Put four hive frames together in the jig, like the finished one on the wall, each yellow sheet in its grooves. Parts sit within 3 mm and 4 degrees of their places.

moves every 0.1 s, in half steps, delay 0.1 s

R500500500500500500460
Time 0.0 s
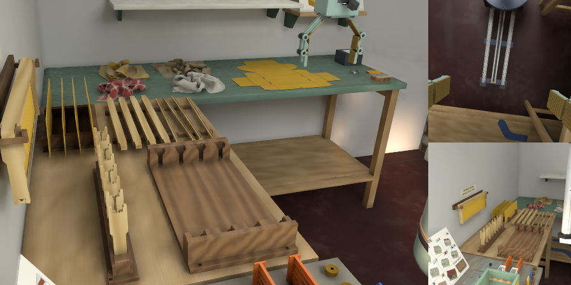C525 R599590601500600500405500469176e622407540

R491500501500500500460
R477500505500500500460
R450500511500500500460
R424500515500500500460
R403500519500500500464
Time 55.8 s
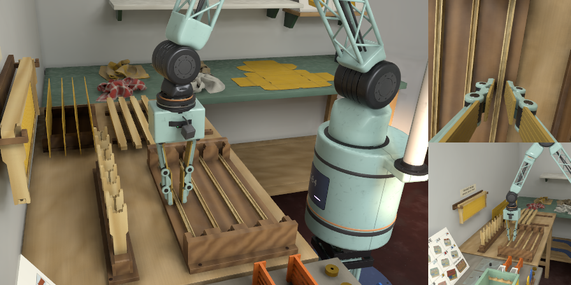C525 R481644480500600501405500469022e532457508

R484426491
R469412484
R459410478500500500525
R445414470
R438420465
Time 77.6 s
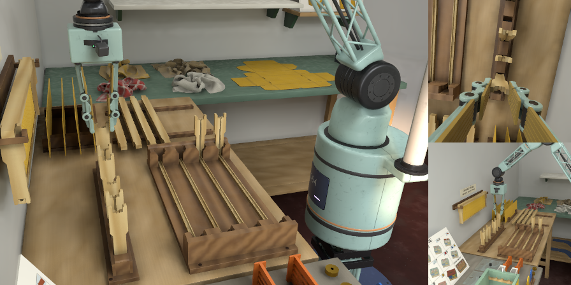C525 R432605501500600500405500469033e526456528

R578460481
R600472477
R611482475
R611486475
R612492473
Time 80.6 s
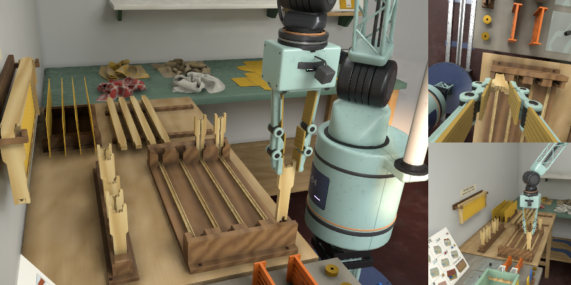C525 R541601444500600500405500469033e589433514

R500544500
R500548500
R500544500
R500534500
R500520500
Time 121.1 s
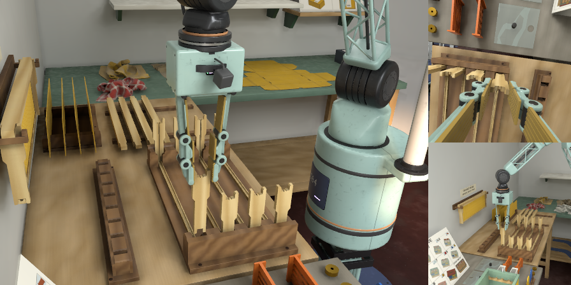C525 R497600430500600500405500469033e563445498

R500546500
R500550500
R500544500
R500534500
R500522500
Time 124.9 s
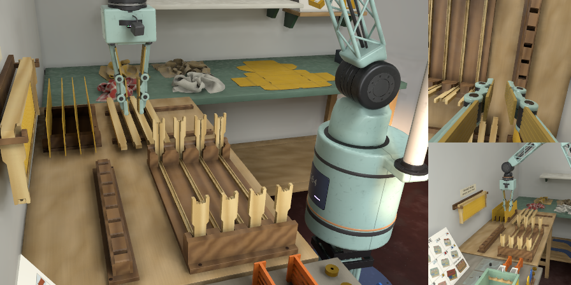C525 R450596510501600498405500469024e543444535

R439508598
R440510596
R440508596
R440508596
R439510598
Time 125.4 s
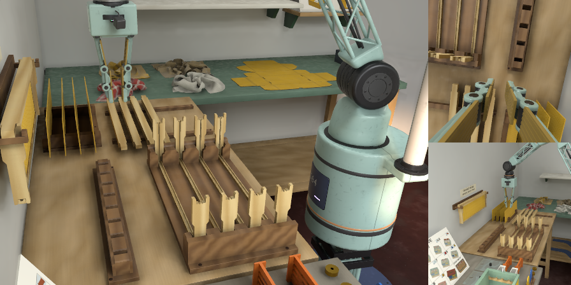C525 R435598535501600498405500469024e533449546

R440510596
R440510596
R440512596
R440514596
R440514596
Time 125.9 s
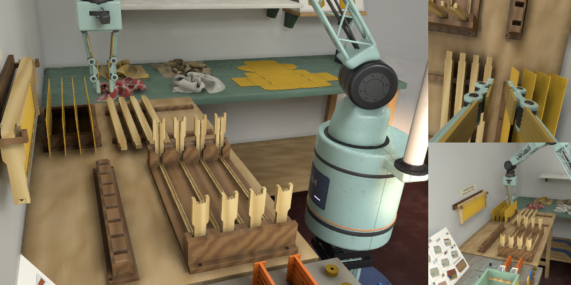C525 R420600561501600498405500469024e521457558

R440516596
R440518596
R440522594
R443526587
R450530576
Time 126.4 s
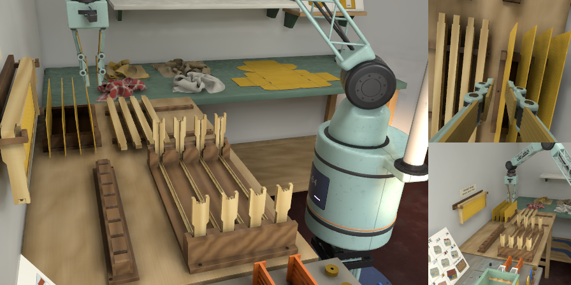C525 R405603586501600498405501469024e509467570

R466530552
R480526529
R493516510
hold
hold
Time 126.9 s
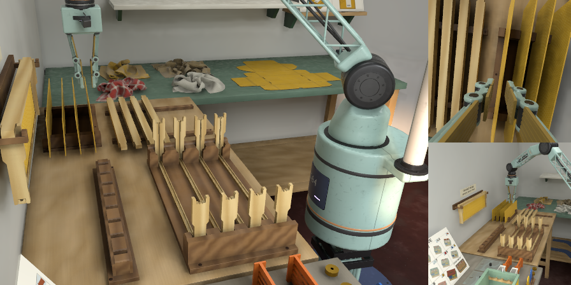C525 R398610598501600499405500469024e502475577

hold
hold
hold
R498512499
R498524499
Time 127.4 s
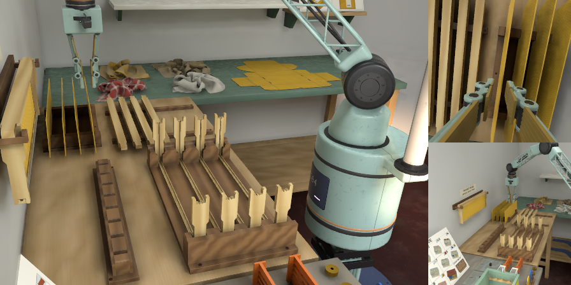C525 R398610598500600500405500469024e502475577

R501538498
R501544498
R500540500
R500530500
R500514500
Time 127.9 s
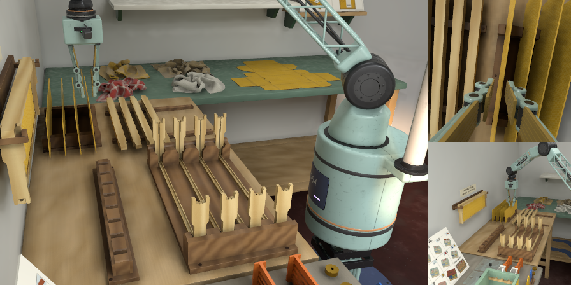C525 R397619598500600500405500469024e499478577

R500508500500500500476
hold
R500502500
R500502500
hold
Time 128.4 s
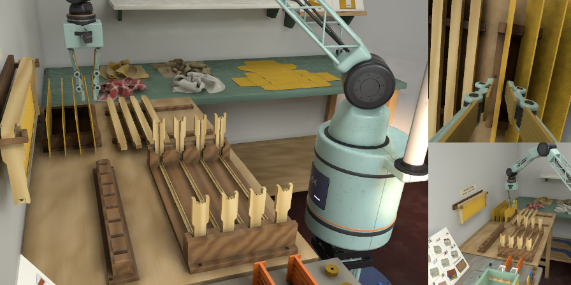C525 R397621598500600500405500469024e498479577

hold
hold
hold
hold
R500486500
R500468500
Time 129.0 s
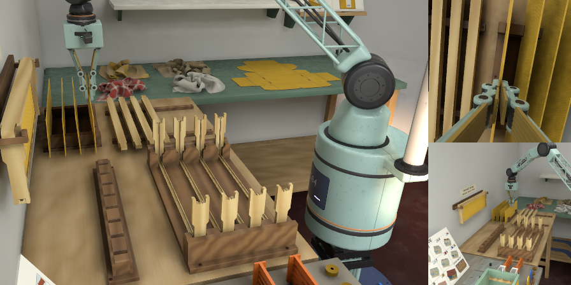C525 R397621598500600500405500469001e498479577

R500442500
R501428498
R511424487
R522432471
R538440447
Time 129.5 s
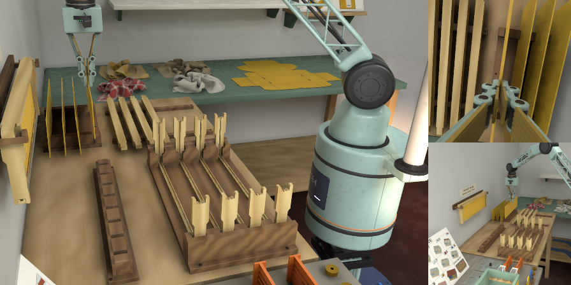C525 R398607597500600500405500469001e504473576

R552446429
R560454416
R564460413
R566468412
R566472412
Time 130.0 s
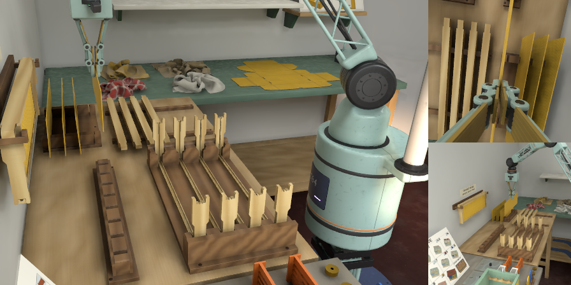C525 R411594579498600501405499469001e518459565

R564474411
R565476409
R567478410495500496500
R567480410
R567480410
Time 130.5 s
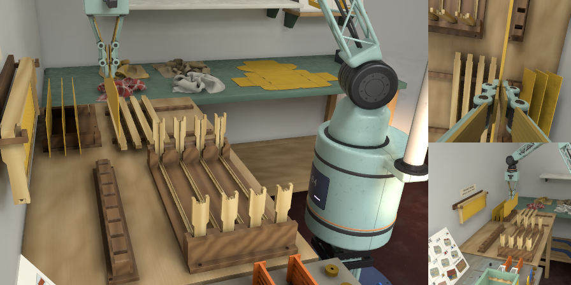C525 R428588555499600501405499469001e534448554

R567482410
R567482410
R567484410
R567484408
R565484408
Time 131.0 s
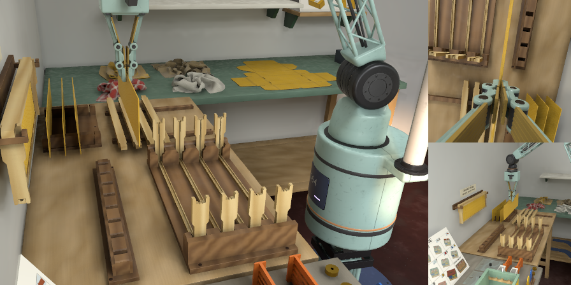C525 R445583531499600500405499469001e548441545

R565484408
R565486409496500494500
R567488408
R565488408495500496500
R567492408
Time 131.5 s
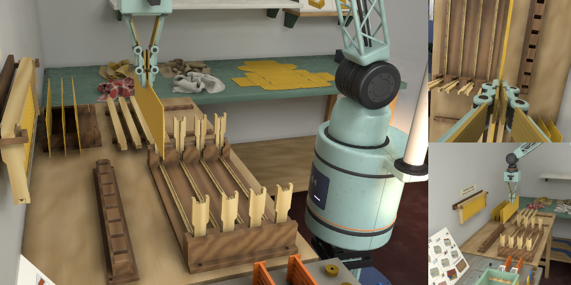C525 R462579507500600500405500470001e561437537

R565494409
R562500413
R556506423
R539514445
R521516469
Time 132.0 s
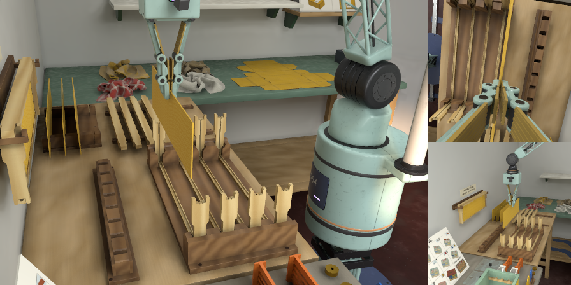C525 R478578485499600500405499470001e570434531

R506512487
hold
R500500500
hold
hold
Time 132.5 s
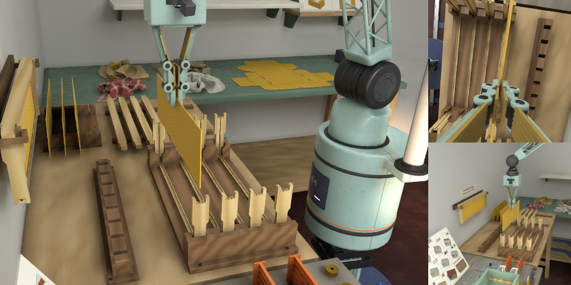C525 R481581481501600498405500469001e570435529

hold
R500512500
R500522500
R500528500
R500524500
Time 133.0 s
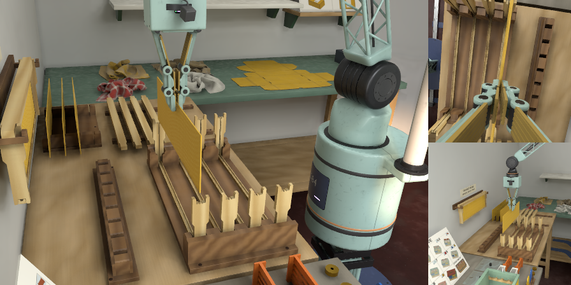C525 R481584481501600498405500470001e569435529

R499518502
R499512504
R499510504
R499514502
R500520500
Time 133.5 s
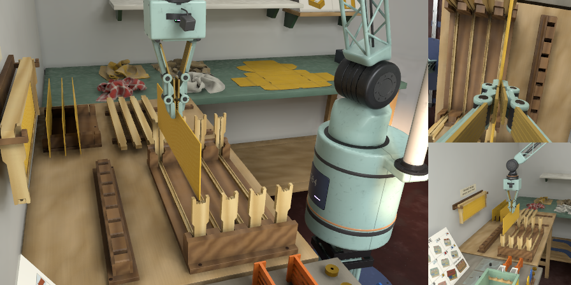C525 R480588481501600498405500469001e566436528

R501524498502500501500
R502526494
R502526494502500501500
R501516496502500501500
hold
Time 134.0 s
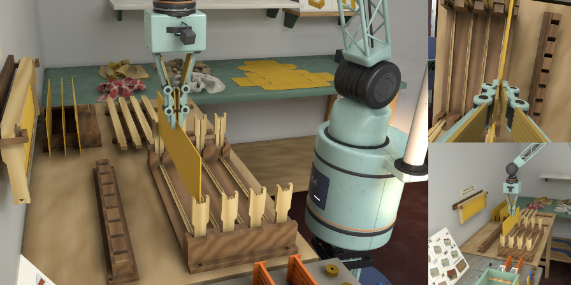C525 R481595480501600499405500470001e563438525

hold
hold
hold
R500512500
R500528500
R500546500
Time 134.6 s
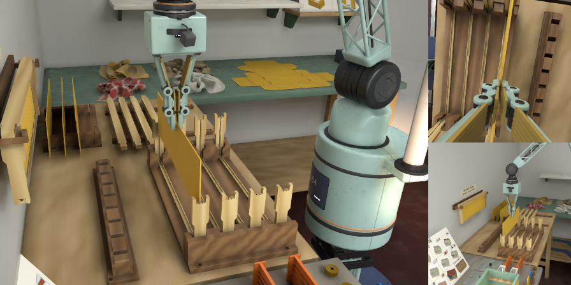C525 R481595480501600499405500470001e562438525

R500556500
R498562499
R500562500
R500554500
R500544500
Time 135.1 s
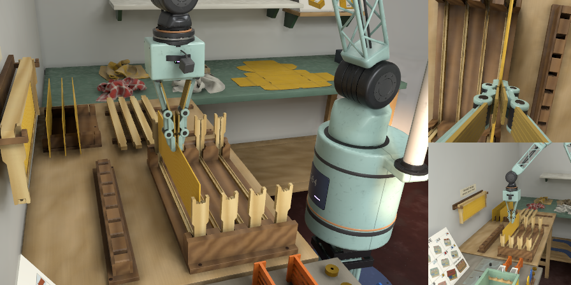C525 R481610480501600500405501470001e554442520

R501532503
R500524500
R500512500
R500508500
R500506500
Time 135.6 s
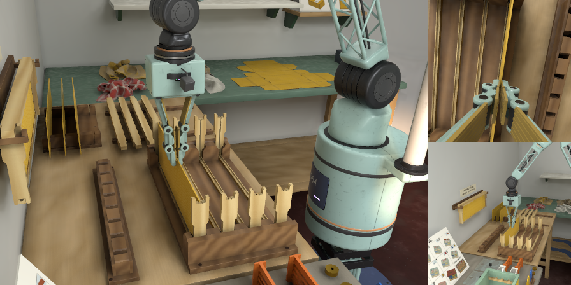C525 R481618480501600500405500470001e549445517

R500504500
hold
hold
R500502500500500500512
R500500500
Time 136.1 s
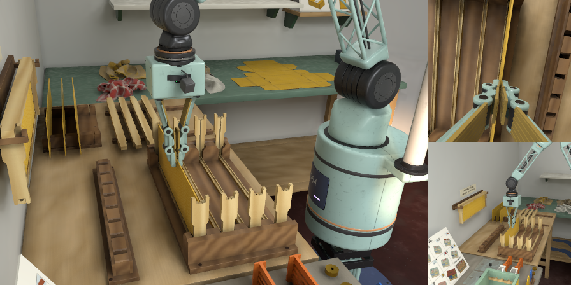C525 R481619480500600500405500470001e549445517

hold
R500498500
R500486500
R500470500
R499450502
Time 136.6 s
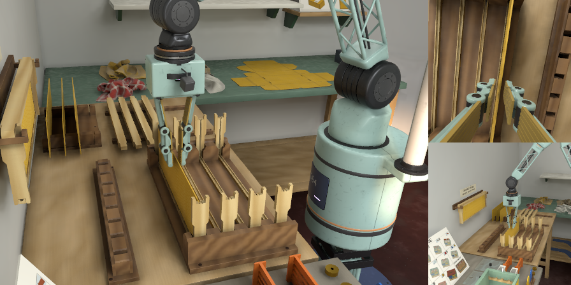C525 R481617480501600500405500470018e549445517

R494440504
R479440525
R463448545
R443462566
R433472579500500500504
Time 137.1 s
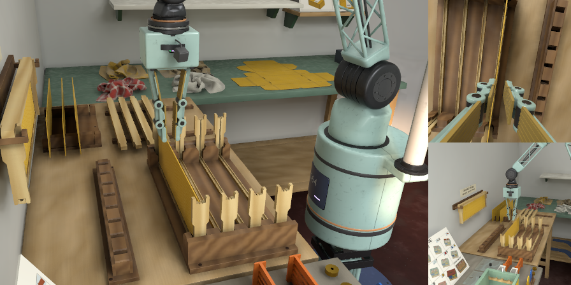C525 R475603487500600499405500470018e556441524

R424482585
R426488588
R426494588
R426496588
R426498588
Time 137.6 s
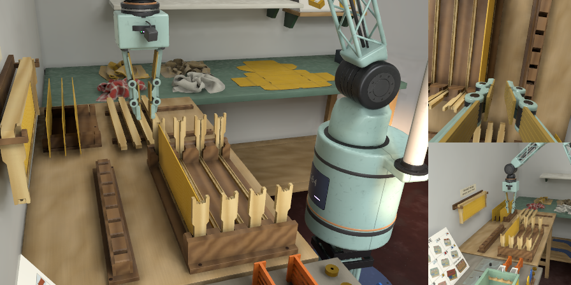C525 R457599509501600498405501469022e548442534

R426500588
R426502588
R426502588
R424506587
R426506588
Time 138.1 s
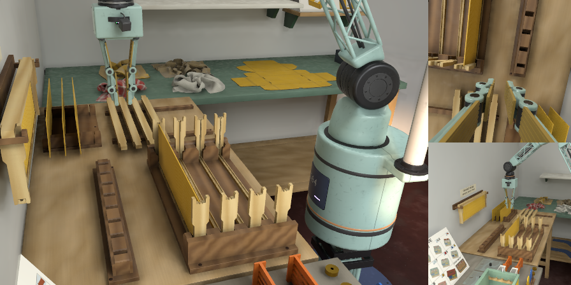C525 R439598532501600498405501469022e536447543

R426506588
R426506588
R424508587
R426510588
R426510588
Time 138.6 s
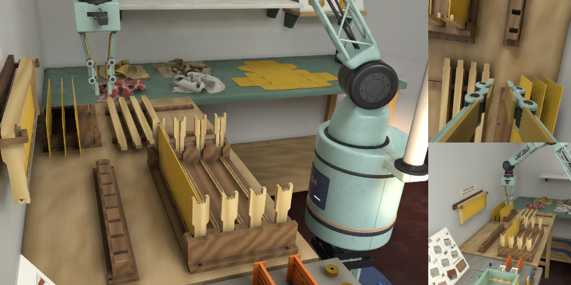C525 R420599554501600498405501469022e523456553

R426510588
R426512588
R424514587
R426518588
R426522586
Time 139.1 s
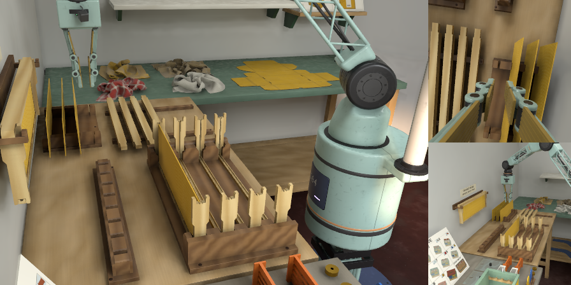C525 R401602577502600498405501470022e508467565

R432526581
R440530569
R459532548
R477530526
R491518510
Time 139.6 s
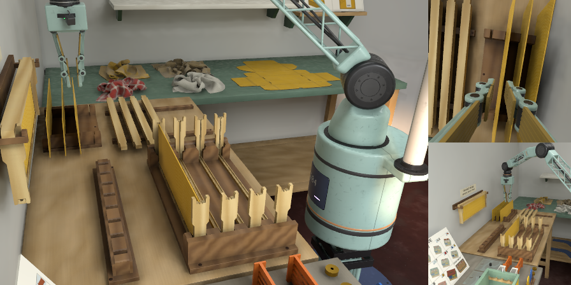C525 R387608594502600498405501470022e495482575

hold
hold
hold
R498510499502500501500
R500522500
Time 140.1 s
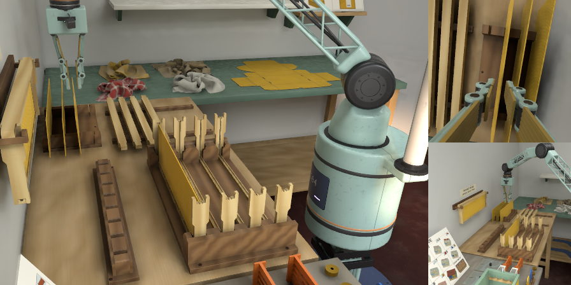C525 R387610595500600499405500470022e495483575

R500538500
R500546500
R500542500
R500530500
R500514500
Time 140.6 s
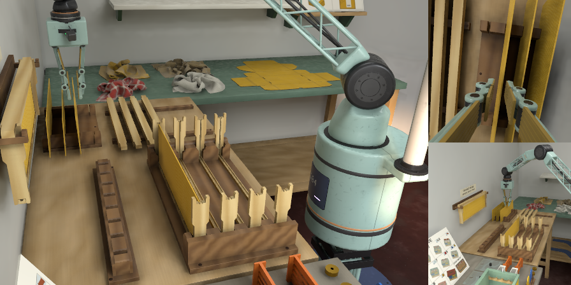C525 R387620595501600500405501470022e492486576

R500508500499500502478
R500504500
R500502500
hold
hold
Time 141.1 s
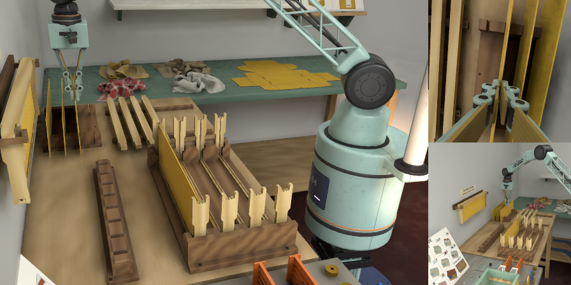C525 R386621595500600500405500470001e492486576

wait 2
R500488500
R500470500
R502440501
R501420498
R506416496
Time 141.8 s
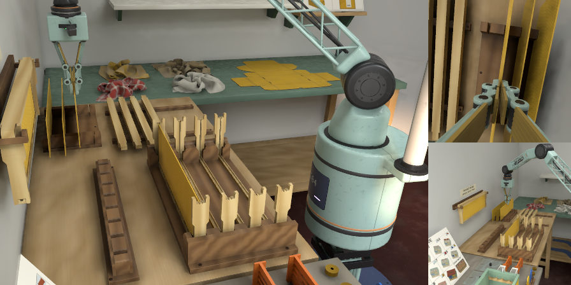C525 R387613595499600500405499470001e494484575

R513426487501500498500
R534438467
R555444446
R573450431
R578458426
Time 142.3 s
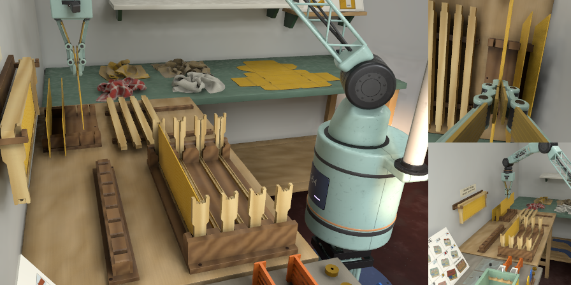C525 R395595586499600500405499470001e504472571

R579468424
R579472423
R580476421
R582478421
R582480421495500496500
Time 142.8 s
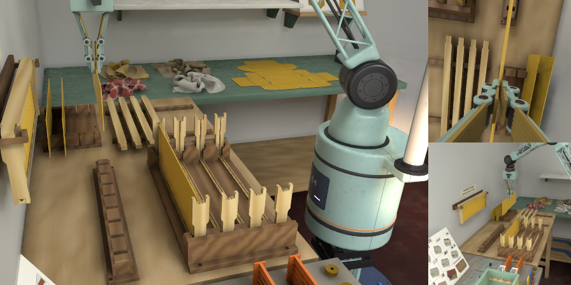C525 R415588566498600501405499470001e522456560

R582480421
R581482423
R580484421
R580486421
R583486419
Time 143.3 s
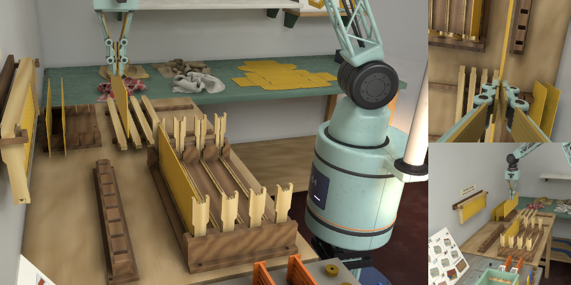C525 R436583545498600500405498470001e541445551

R583486419
R583486419
R580488421
R582488421
R583488419495500496500
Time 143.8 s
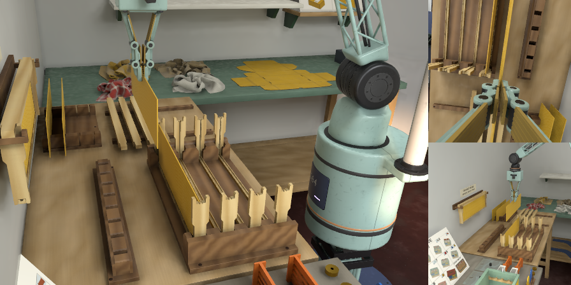C525 R457580524498600500405498470001e558437543

R583490419
R580490421
R581492419
R581494419
R583498419
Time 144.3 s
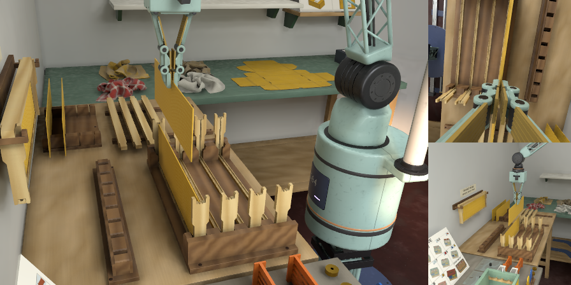C525 R478577503498600500405498470001e574432539

R577502424
R568508432
R547514452
R528518473
R510512488
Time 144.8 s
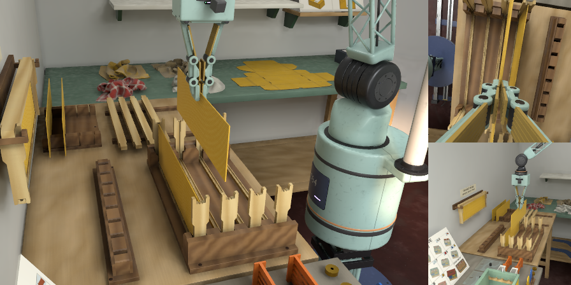C525 R495579486498600499405498470001e583431535

R501506496497500497500
hold
hold
R500512500
R500522500
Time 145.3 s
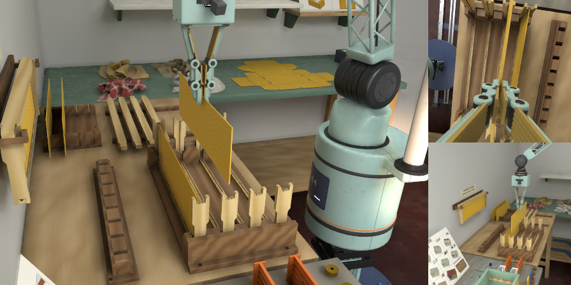C525 R495580486500600498405499470001e582431535

R500528500
R500524500
R499518502
R499512504
R499510504
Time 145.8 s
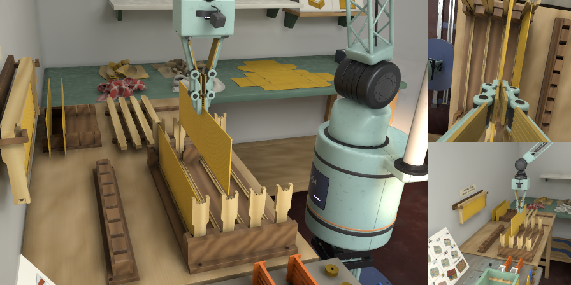C525 R495587486500600498405499470001e579432533

R500514500
R501520498
R501526496502500501500
R501528496
R502526494504500501500
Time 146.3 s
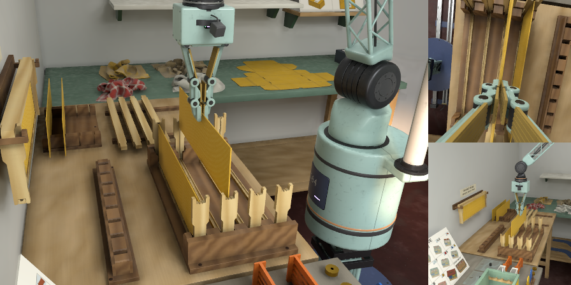C525 R495592486500600498405500470001e576433532

R503514499
hold
hold
hold
hold
